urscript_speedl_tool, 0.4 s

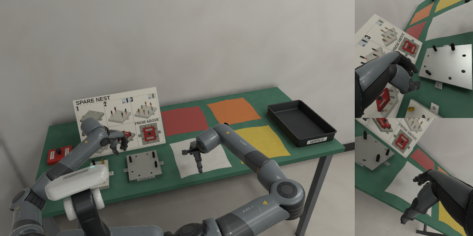R 38 858 887, 0 100 0, -19 0 98, 96, tips 17 -13 122, 29 106 123, 6 107 125, -18 107 121. L -316 858 979, 0 100 0, -52 0 -85, 25, tips 17 -26 123, 25 -68 125, 6 -67 124, -13 -40 67. Base. Camera 1778, -3 58 82, 100 6 0

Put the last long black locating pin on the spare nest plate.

speedl(in_tool([0.000, 0.000, 0.000, 0.00, 0.00, 0.00]), a=5) # right
rq_move(0) # right
set_thumb([0.000, 0.000, 0.000]) # right
set_index([0.000, 0.000, 0.000]) # right
set_middle([0.000, 0.000, 0.000]) # right
set_ring([0.000, 0.000, 0.000]) # right
speedl(in_tool([-0.118, 0.085, 0.001, 0.00, 0.00, 0.00]), a=5) # left
rq_move(188) # left
set_thumb([0.000, 0.000, 0.000]) # left
set_index([0.000, 0.000, 0.000]) # left
set_middle([0.000, 0.000, 0.000]) # left
set_ring([0.000, 0.000, 0.000]) # left
set_base([0.000, 0.000, 0.000])
